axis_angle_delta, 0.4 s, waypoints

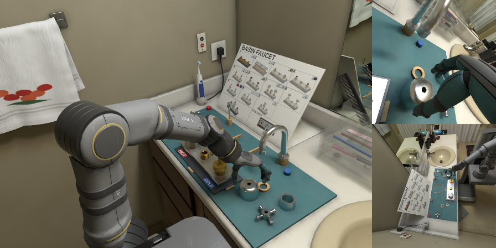R 126 -380 70, 0 0 -100, -50 -87 0, 68, tips 12 -1 104, 20 79 106, 5 80 105. Base. Camera -302 -14 630, 77 -35 -54, -47 -87 -11

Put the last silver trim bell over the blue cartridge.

position: 0.0 0.0 -3.1; gripper: 6.8; thumb: 0.0 0.0 0.0; index: 0.0 0.0 0.0; middle: 0.0 0.0 0.0
base: 0.0 0.0 0.0
